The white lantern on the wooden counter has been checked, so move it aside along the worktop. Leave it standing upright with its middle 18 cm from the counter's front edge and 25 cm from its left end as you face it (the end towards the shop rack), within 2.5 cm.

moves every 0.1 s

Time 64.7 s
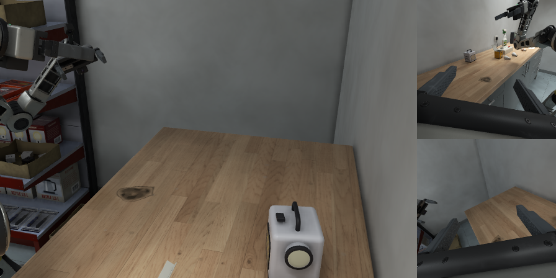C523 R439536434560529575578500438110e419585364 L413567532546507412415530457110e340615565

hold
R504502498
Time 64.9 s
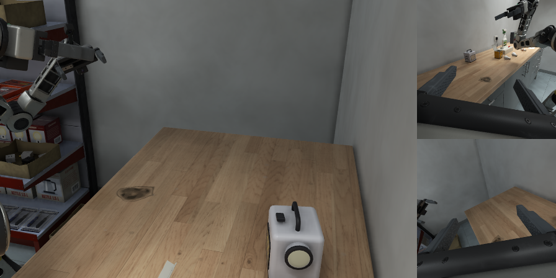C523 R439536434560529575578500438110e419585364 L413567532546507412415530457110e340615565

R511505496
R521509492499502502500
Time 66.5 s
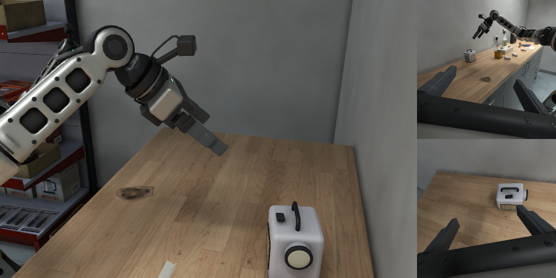C523 R506567404569570519520507402110e416567357 L413567531547507412415530457110e340615565

R541523480496515509500e502422510
R540524481496515509500e513434525
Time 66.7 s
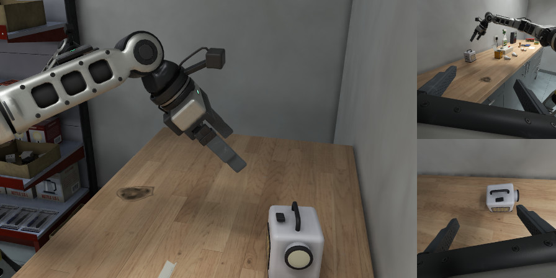C523 R514572400565575509509505400110e416550359 L413567531547507412415530457110e340615565

R540526484496515509500e525453537
R538527487497512507500
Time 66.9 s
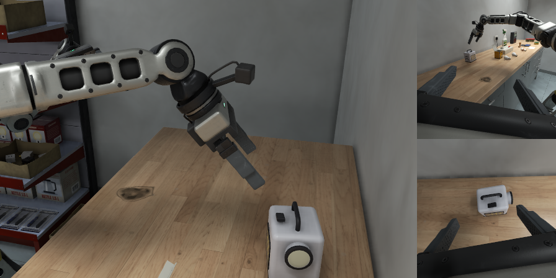C523 R522578396561580500498502400110e421539366 L413567532547507412415530457110e340615565

R534527491498509505500
R526523494499505503500
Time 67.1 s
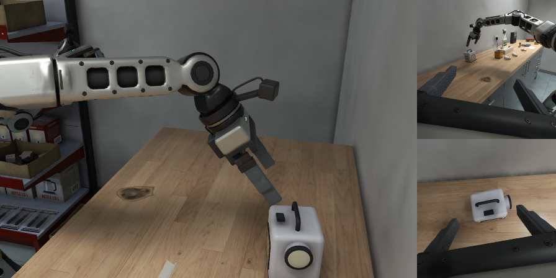C523 R529584394557582496492500400110e427537374 L413567532547507412415530457110e340615565

R518518498500502501500
R511511500
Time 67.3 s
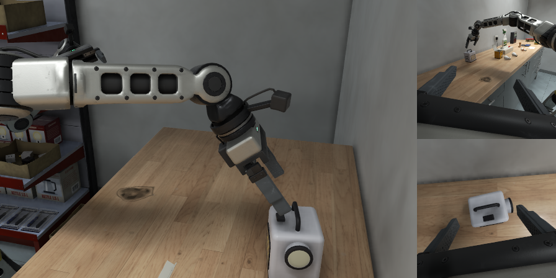C523 R532588393557582495491500400110e431537378 L413567532547507412415530457110e340615565

hold
hold
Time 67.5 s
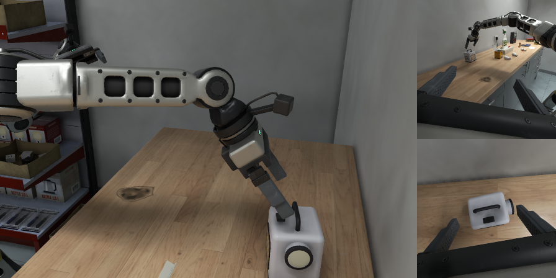C523 R533588393557582495491500400110e432538379 L413567532547507412415530457110e340615565

hold
R501501501
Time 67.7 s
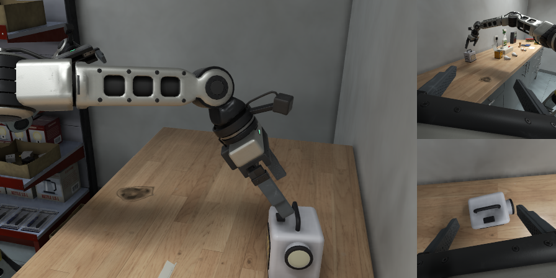C523 R533588393557582495492500400110e431538379 L413567532546507412415530457110e340615565

R505506500500501500500
R509511500
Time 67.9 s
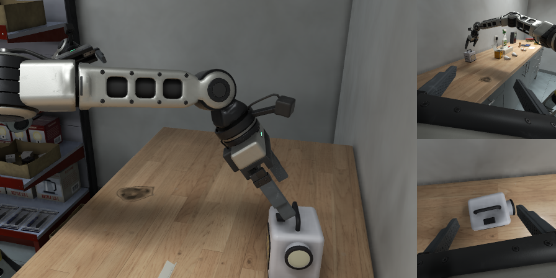C523 R534590393557582495491500400110e432538380 L413567532546507412415530457110e340615565

R513516500
R514519499
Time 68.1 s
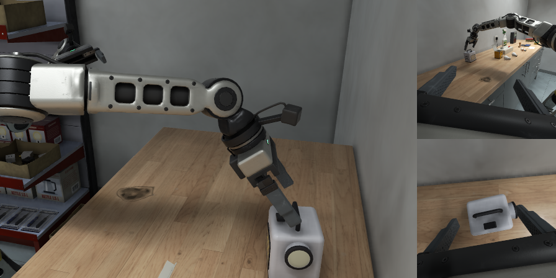C523 R537593393557582495491500400110e434540382 L413567532546507412415530457110e340615565

R512517499
R509512499
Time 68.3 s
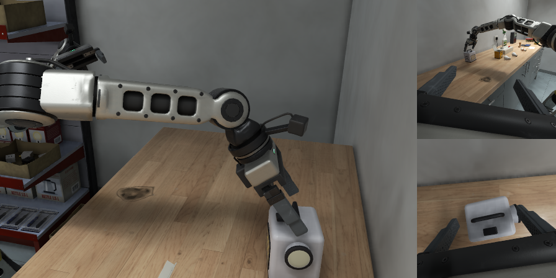C523 R539597393557582495491500400110e437542385 L413567532546507412415530457110e340615565

R504506500
hold
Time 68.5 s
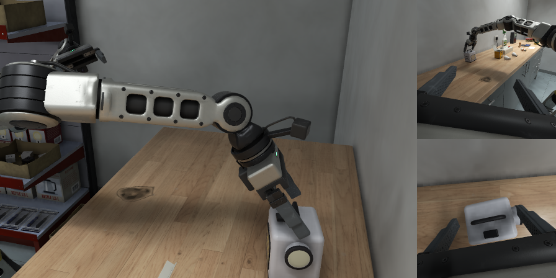C523 R540598393557582495491500400110e438543386 L413567532546507412415530457110e340615565

R500500500
hold
R500500500499500500460
